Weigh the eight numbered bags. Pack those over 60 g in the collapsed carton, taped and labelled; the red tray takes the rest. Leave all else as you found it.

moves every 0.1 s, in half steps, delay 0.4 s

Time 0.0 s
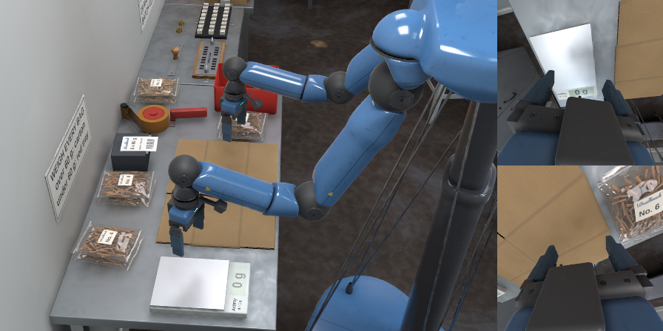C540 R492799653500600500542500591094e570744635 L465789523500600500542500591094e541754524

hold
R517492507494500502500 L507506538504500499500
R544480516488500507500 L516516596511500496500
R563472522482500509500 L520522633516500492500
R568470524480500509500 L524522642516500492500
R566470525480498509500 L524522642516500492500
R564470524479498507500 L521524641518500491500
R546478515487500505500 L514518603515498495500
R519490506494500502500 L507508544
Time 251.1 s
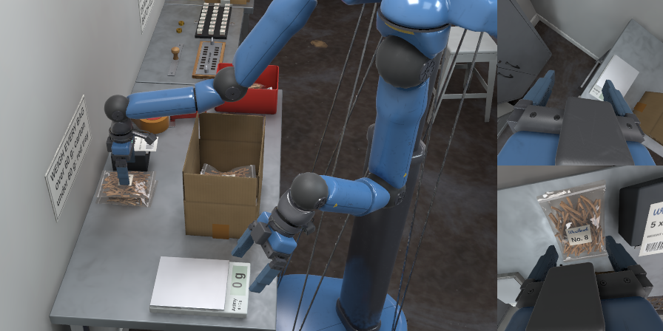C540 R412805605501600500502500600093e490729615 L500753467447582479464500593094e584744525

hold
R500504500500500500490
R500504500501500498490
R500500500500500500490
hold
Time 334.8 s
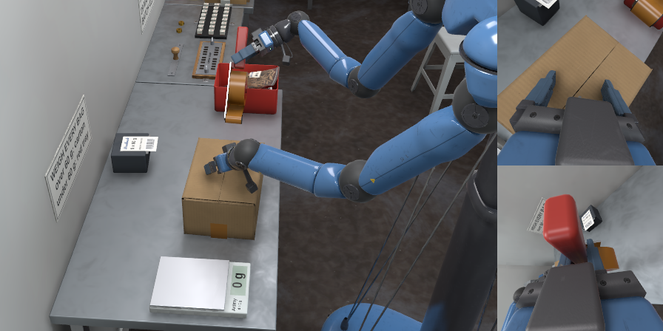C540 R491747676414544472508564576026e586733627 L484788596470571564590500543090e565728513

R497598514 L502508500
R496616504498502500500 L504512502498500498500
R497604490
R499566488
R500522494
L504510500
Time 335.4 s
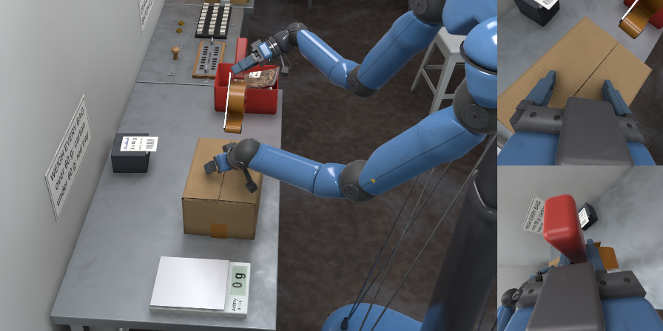C540 R491761678414543472508564576026e586733628 L484787596470571564591500542090e565728513

hold
hold
hold
R498500502
hold
R500498502
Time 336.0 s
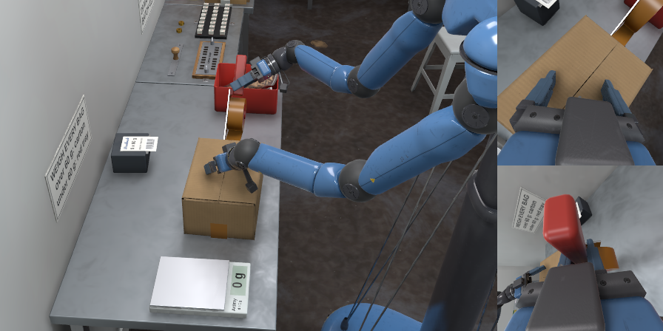C540 R490773676414544473509564576026e585733627 L484788596470571564590500543090e565728513

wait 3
R495506482 L504514500
R492510465 L504516500
R492508465
R495502478
R497500490498498500500
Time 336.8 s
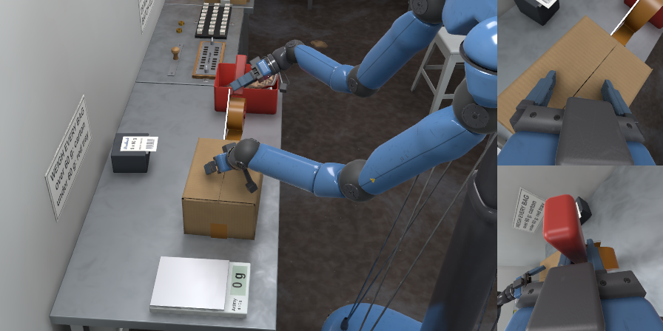C540 R490773676414544473509564576026e585733627 L484788596470571564590500543090e565728513

L504518502
hold
hold
R499472490498500500500
R497442486502500498500
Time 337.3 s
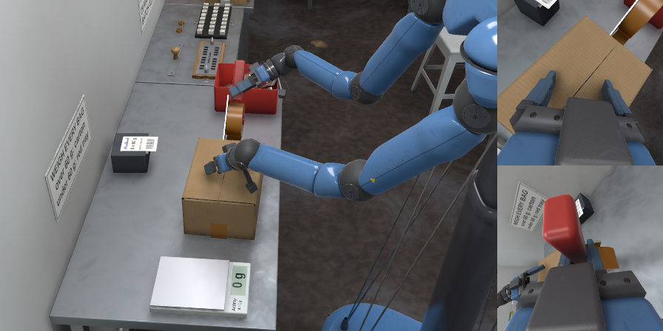C540 R489774670414544474509563577026e587735622 L484788596470571564590500543090e565728513

R495426480506500498500
R495422478510500501500
R494426476512498501500
R494432476510498499500
R492452469510500499500
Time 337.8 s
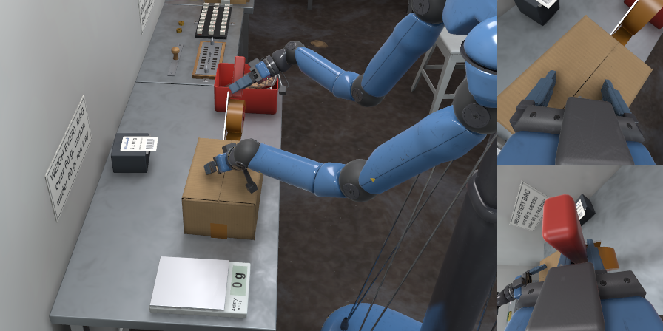C540 R489768669415546475509560579026e588736620 L484788596470571564590500543090e565728513

R492474465512500499500
R494494464512500501500
R494504464514500499500
R493500455514500499500
R491498447518500497500
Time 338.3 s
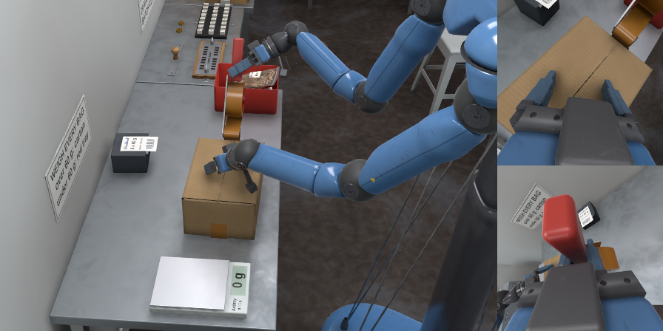C540 R489750662416550481510549587026e589738615 L484788596470571564590500543090e565728514

R492496441520500497500
R491498445518500497500
R492502467512498499500
R495508490 L504516500496500498500
hold
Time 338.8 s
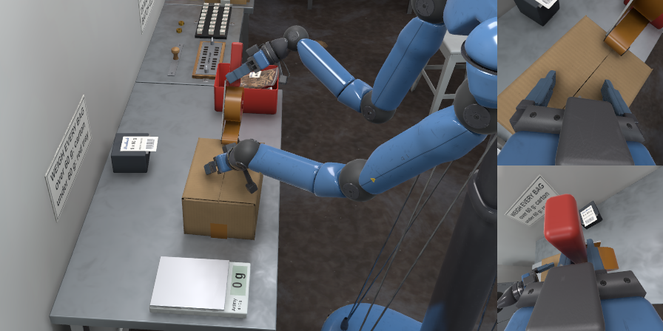C540 R487748650416553488510538592026e593741606 L484788596470571564590500543090e565728514

hold
R498508504 L507482480502494502460
L515454459509484509460
L525458445521466519460
L540484438530454528500
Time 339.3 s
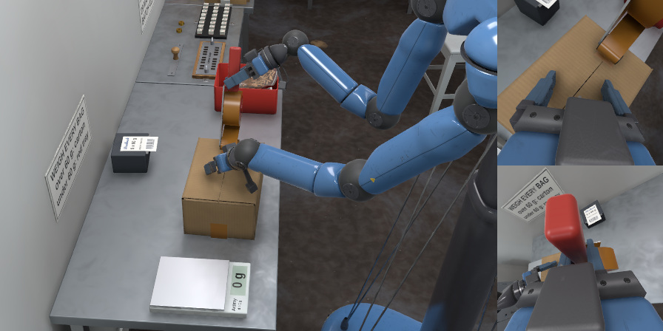C540 R487746641416554491510532594026e595742602 L484788596470571564590500543090e565728514

L539496448528460526500
L530496464521470519460
L522498471517476515500
L520502471517476515500
L518504473515478515500
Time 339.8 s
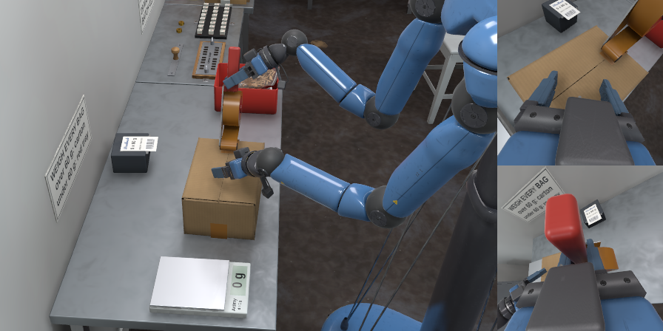C540 R486746642416554490510533594026e595742602 L490781585448558563578504562076e584739501

L517508481511484511500
L513512483509486509500
L511512483510488507500
L511514483510488507500
R497504480510500499500 L507522488506490506500
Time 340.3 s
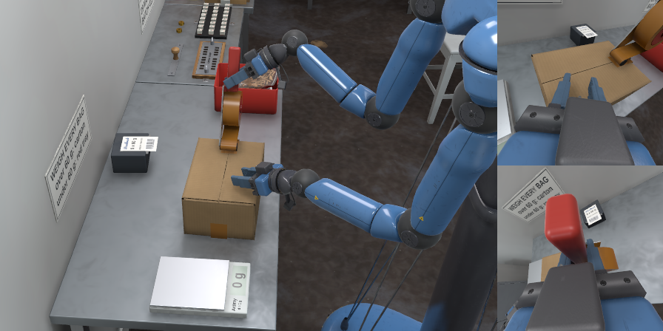C540 R486746642416554490510533594026e595742602 L496781576425538555560503580036e598743491

R493498445518500497500 L500534496
R491494417524500498500 L498530498
R488492403524500498500 L500522496
R486494399524500496500 L502522494500500496500
R484496399524500496500
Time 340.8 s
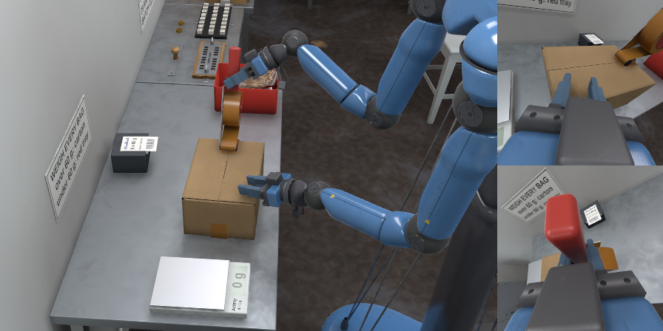C540 R486746640416554491510531595026e596742601 L500785572418528549551500586036e601744489

R484498401522498497500
R484500401522498497500
R486500399522500497500
R487502397520500497500
R485504397520498497500
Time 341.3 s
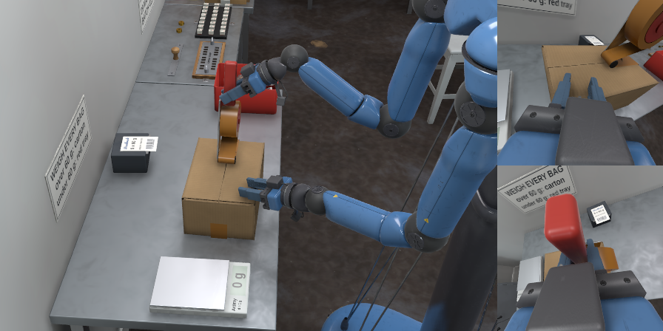C540 R484742615418557504512510599026e601744593 L500787572417525549551499586036e600744490

R484506399520498495500
R484508399520500495500
R484508399520500497500
R485510397520500497500
R485512397520500497500
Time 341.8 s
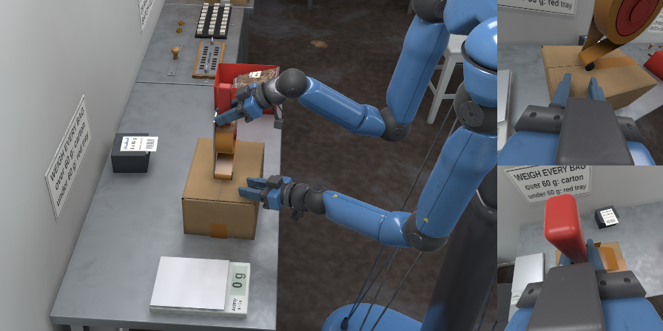C540 R481740587418556515511490599026e599743589 L500787573417525549551499586036e600744490

R489510423514498497500
R492508465504498498500
hold
hold
R494508498500500500500 L500522498
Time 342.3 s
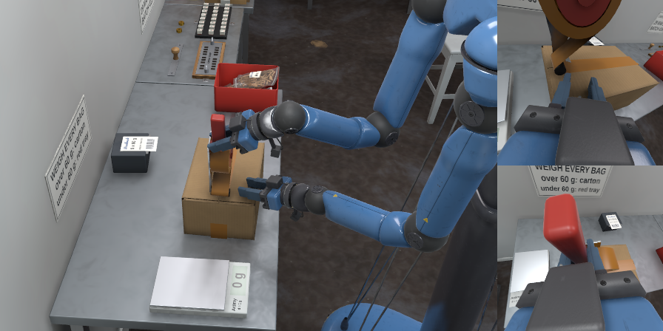C540 R478740560420553527511470595026e589741579 L500787573417525549551499586036e600744490

R491510459518502497500 L500524496
R485512417537502492500
R483522395545500493500
R485530397546500495500
R489546417546500495500
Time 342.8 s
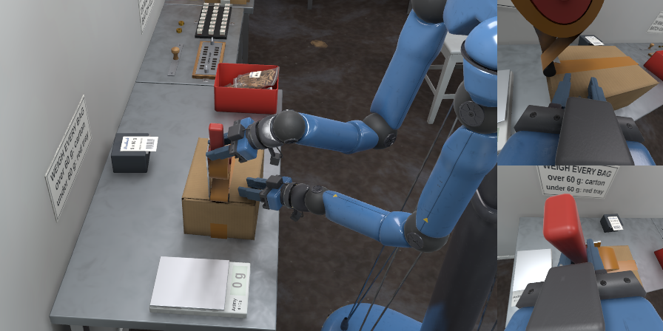C540 R478741555420553528510467594026e587740577 L500787573417525549551499586036e600744490

R494552441542498495500
R496548470532498496500
R497534492520500495500
R498522506512500497500
R499516512508500499500
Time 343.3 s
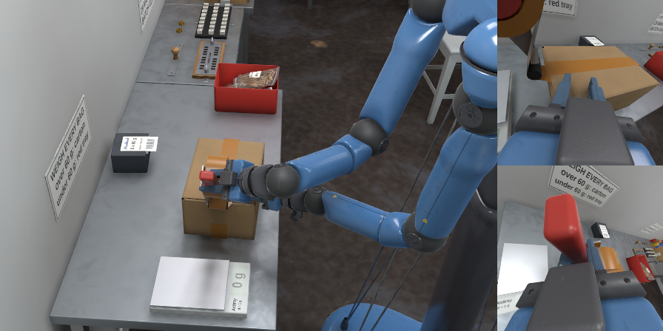C540 R475748530423542548509432573026e577731558 L499787572417525549551499586036e600744490

R499530512
R499544512
R499552510
R499550510
R499530510
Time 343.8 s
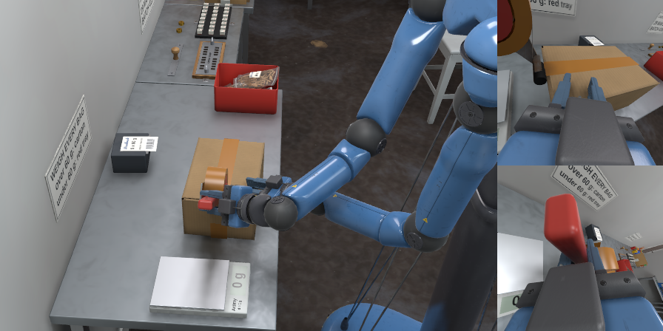C540 R475757527423535554507421561026e574728553 L500787573417525549551499586036e600744490

hold
R499502508
hold
hold
R498486526494500500500
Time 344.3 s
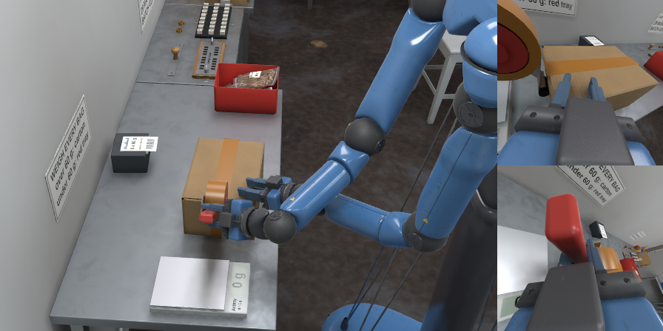C540 R475769527423535554507422562026e572726551 L499787572417525549551499586036e600744490

R501474542480500501500
R503468554474502502500
R505470554474502502500
R502480538486500501500
hold
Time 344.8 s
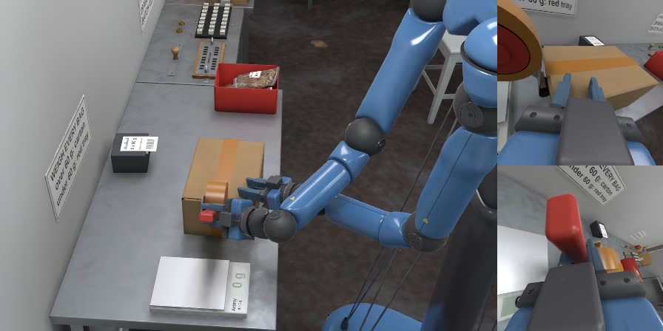C540 R475768528423537552507424564026e574728554 L499787572417525550551499586036e600744490

hold
hold
R495492488 L500512498
R494478470 L502500498
R497442480496500502500 L504486498
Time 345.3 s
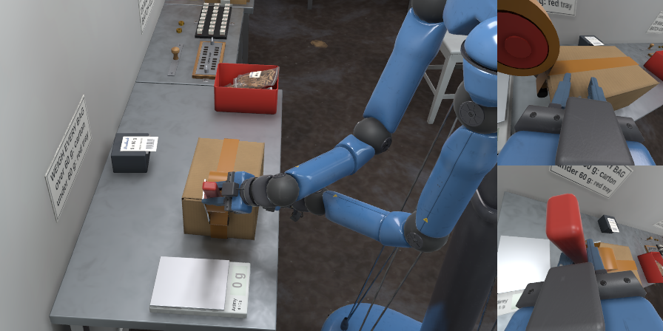C540 R476762537422546543508441580026e581735565 L500787573417525549551499586036e600744490

R502410504484500503500 L506476494
R506400534478500503500 L517476491
R510408559476500502500 L525484488
R511420575478500505500 L527492486
R509432585478502505500 L525496486
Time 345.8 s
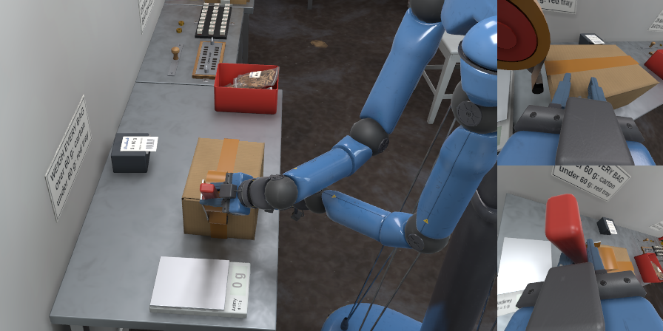C540 R475756533423546543509440579026e579734562 L500786572417527549551499586036e602744489

R508456595476502504500 L525498486
R509476603476500502500 L525498484
R511486605478500503500 L525498484
R513486605478502505500 L527498484
R513486605476502504500 L527498484
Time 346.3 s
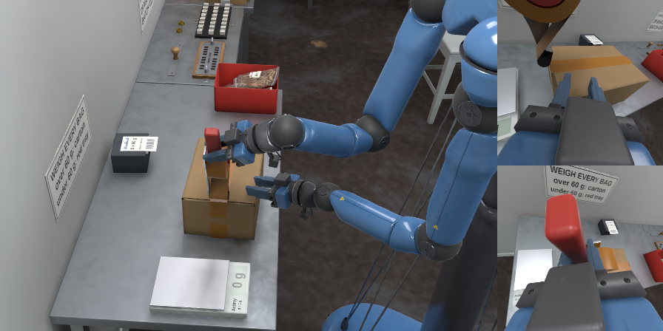C540 R477733549421553532510460591026e582737571 L506782569417528549551499586036e607744484

R517490607474504502500 L525498486
R539512609466526498500 L517494491
R565536610456548493500 L506488496
R575544611448560493500 L500486500
R577546611446562493500 L500486500
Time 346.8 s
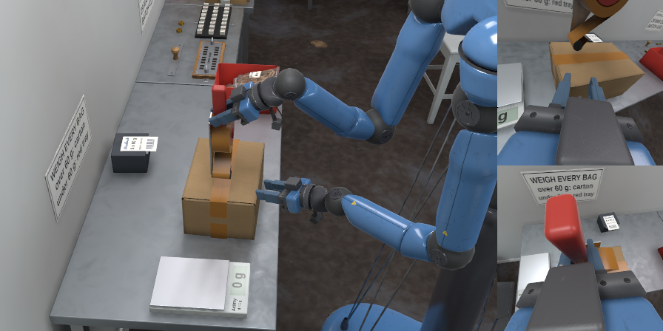C540 R479729577420557518511485598026e589742585 L513782564417528549551499586036e612744477

R579546611446564495500 L500484500
R577546609448566497500 L502486498
R575546609448568499500 L500486498
R575544609448568501500 L500486500
R577544609448570503500 L500486500
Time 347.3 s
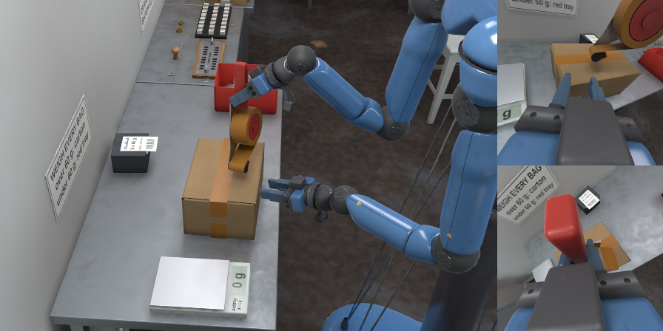C540 R495738608431569521549525583026e601744591 L514779563417528549551499586036e614744475

R575544607448572505500 L500486500
R575544607447572507500 L500486500
R575544607449572509500 L502486500
R573542609449574511500 L502484500
R571542607449574513500 L500486498
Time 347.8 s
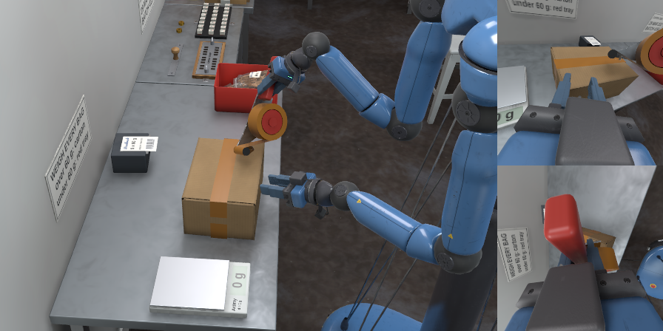C540 R516751638444580522583553518026e609744592 L515775563417528549551499586036e614743475

R571542607449574513500 L500486498
R571540607451574515500 L500484500
R571538609451576517500 L500486500
R571540609451576519500 L500486500
R569538609451574521500 L500484500
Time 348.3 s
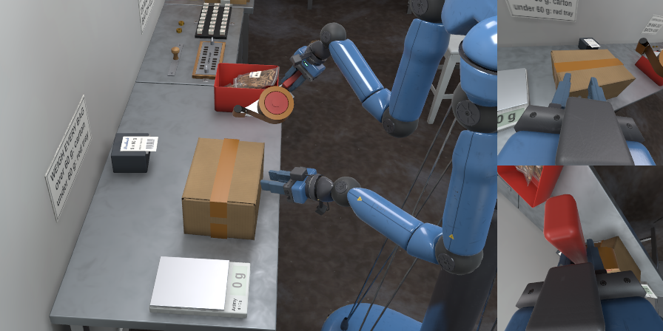C540 R536763668450585517561549437026e606744596 L515772563417528549551499586036e615743474

R564534600457568521500 L502486500
R540520561473542514500 L502492498
R513504519492514505500
hold
R496494494 L498500496
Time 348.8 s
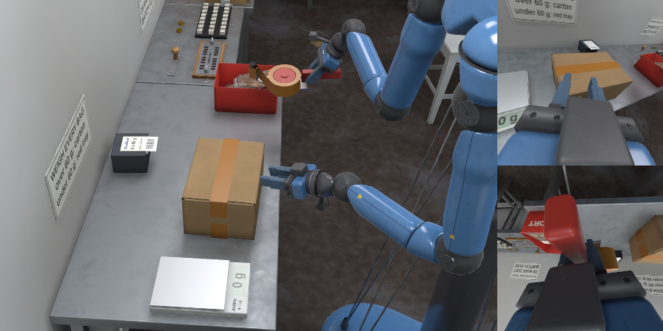C540 R555775698447584513494512401026e605741613 L514768563417528549551499586036e615743474

hold
hold
R500496500500500504500
hold
hold
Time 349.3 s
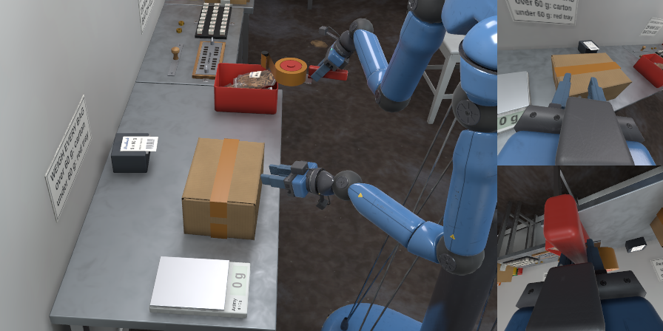C540 R561778705445582514475500403026e606740619 L515767563417528549551499586036e615743474

hold
hold
B504496505
B510488514
B518480523
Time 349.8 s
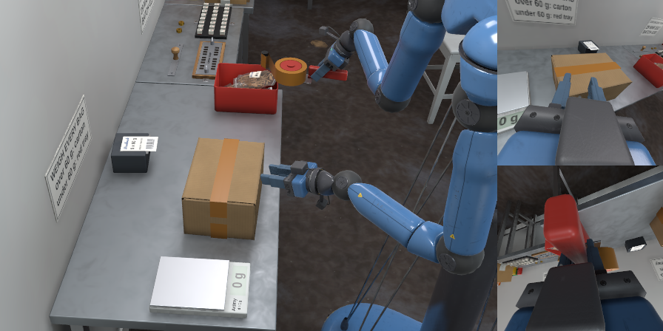C540 R560778706445582514475499403026e606740619 L515767563417528549551499586036e615743474

B525473531
R493504507 B532467538
B536462544
B539459548
B540458550
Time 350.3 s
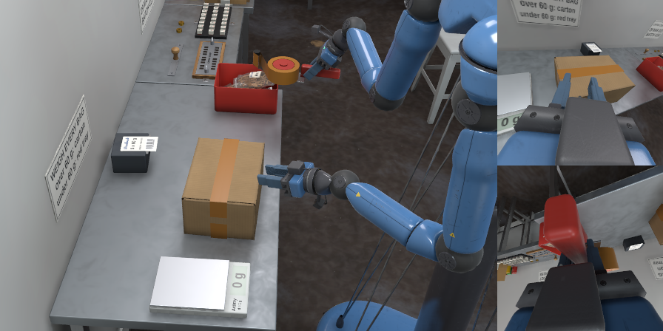C540 R551777706444582512478500402026e599740622 L511766562415527546548499588036e614743478

B540459549
B538461547
R501494496501500504500 B534464543
B529469537
B524475530
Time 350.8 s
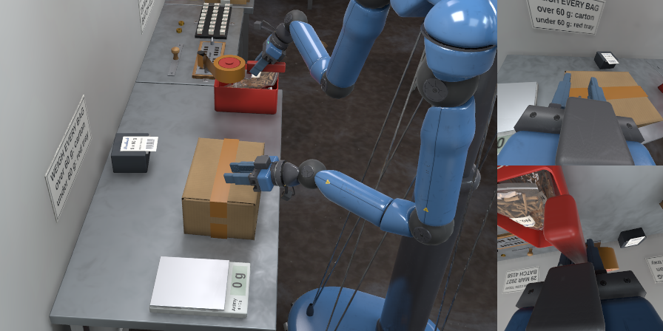C540 R502778713443582502495499400026e564740637 L487767564409528531532499595036e603743497

B517482522
B509489513
hold
hold
hold
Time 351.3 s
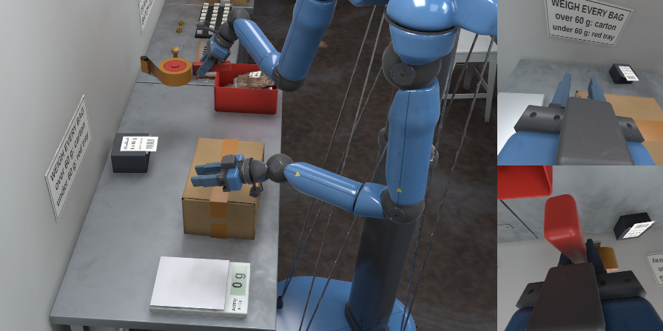C540 R458779710443582493510499401026e532740644 L465767560405528517517499599036e592743512

hold
hold
hold
R503550495 B500500500
R504598487
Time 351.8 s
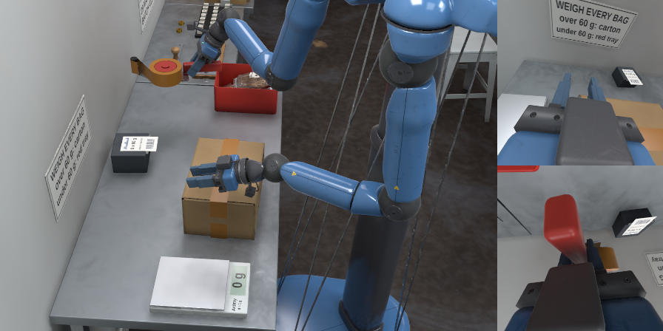C540 R454778708443582492513500401026e528740644 L464767559405528515515499599036e590743514

R479610483
R445598485499500502500
R432596490
R435594493
R460576496
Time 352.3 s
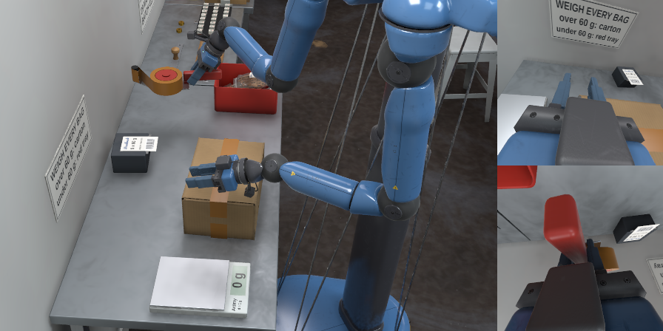C540 R453789707443582492513499401026e529740643 L463767559405528515515499599036e590743514

R488554497
R501536498
R500530500
R500526500
R498522499500500500532
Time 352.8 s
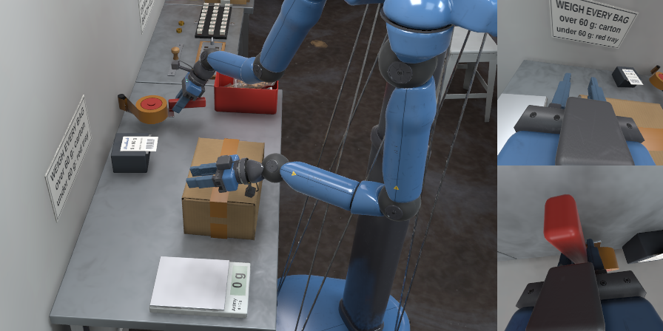C540 R439815705444582492513499401026e518735651 L464767559405528515515499599036e590743514

hold
R501504498
hold
R500502500
hold
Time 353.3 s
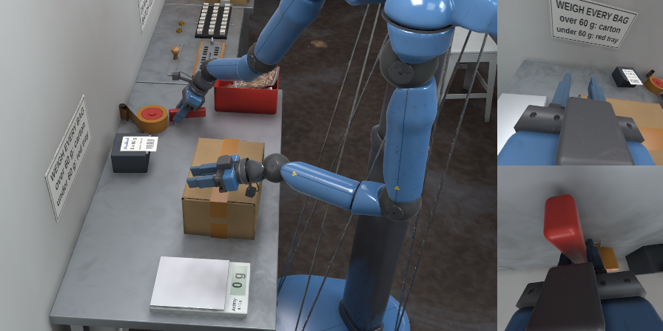C540 R439824705443582492513499401026e513731657 L464767559405528515515499599036e590743514

hold
hold
R513476502
R527450504
R539434503
R543422503
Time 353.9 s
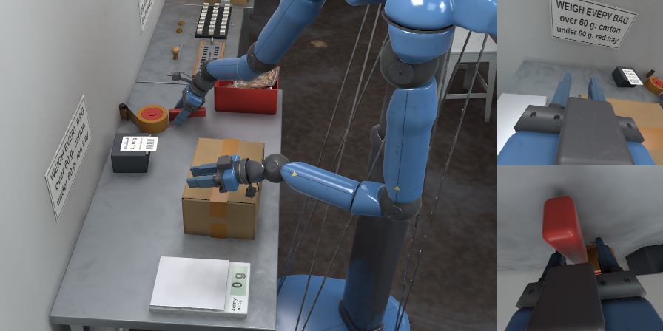C540 R439824705443582493512500401058e513731657 L464767559405528515515499599036e590743514

R539430488505488494472
R523466447515458478500
R507496412522432464500
R495502400526424459500
R491496398525422461500
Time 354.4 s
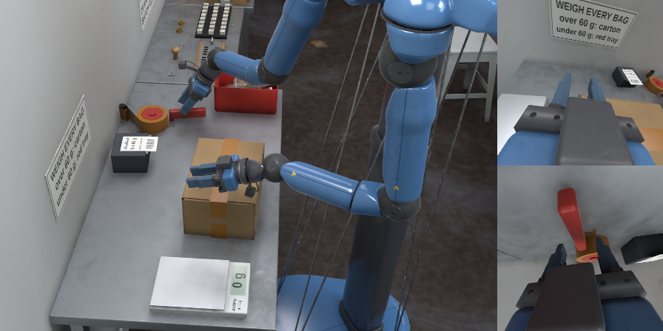C540 R446811706443582493512500401058e523738648 L464767559405528515515499599036e590743514

R488488399524420463500
R487484403524420463500
R483482405526422464500
R479480410525422466500
R477480414524422465500
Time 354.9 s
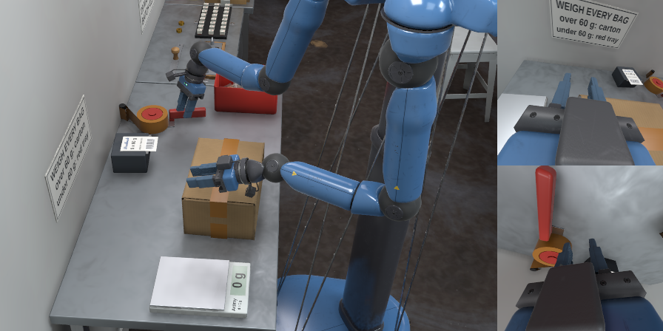C540 R448806684476596487565506424030e521740639 L464767559405528515515499599036e590743514

R474480419524422465500
R473482423524422465500
R473484427524422465500
R472488433526422464500
R471494440528424465500
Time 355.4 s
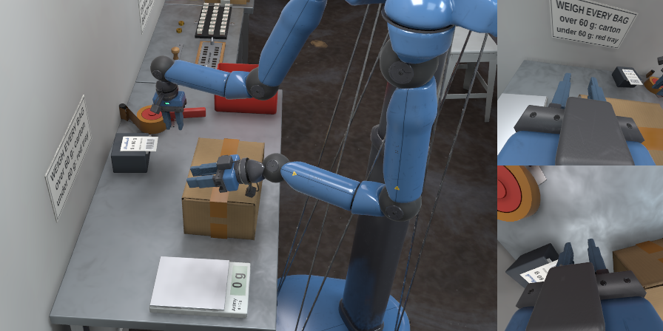C540 R443801659513599509599488490030e511738630 L464767559405528515515499599036e590743514

R472500447530424466500
R474508457530426466500
R477516465533426465500
R479522474533432467500
R485526484529446476500
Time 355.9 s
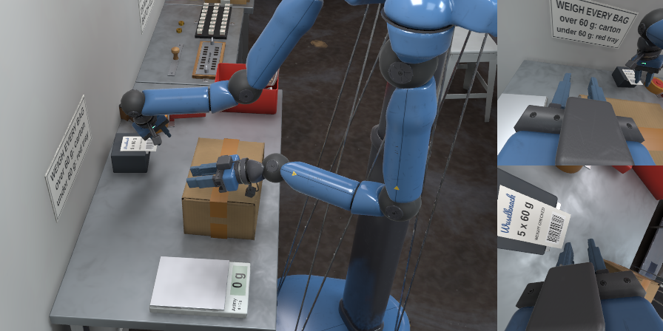C540 R435798640524584548572451549030e499733617 L464767559405528515515499599036e590743514

R492526494522456482500
R493526497521460484500
R495520497517472488500
hold
R500502500501498498500
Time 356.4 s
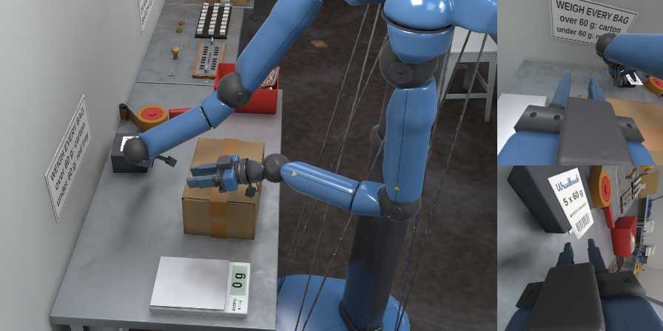C540 R429802631504559581515420558030e493728605 L464767559405528515515499599036e590743514

hold
hold
hold
R500500500
hold
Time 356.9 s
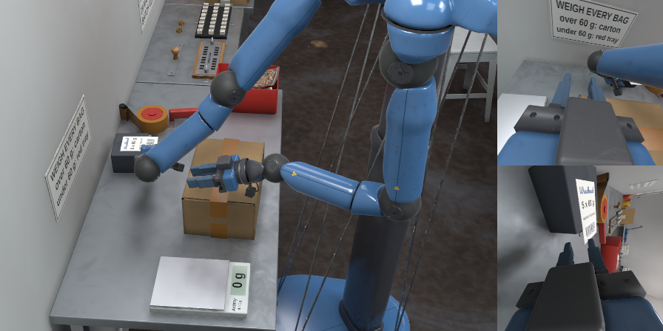C540 R428806630492549587495413549030e489724601 L464767559405528515515499599036e590743514

hold
hold
R500502522
R501502545
R501504554
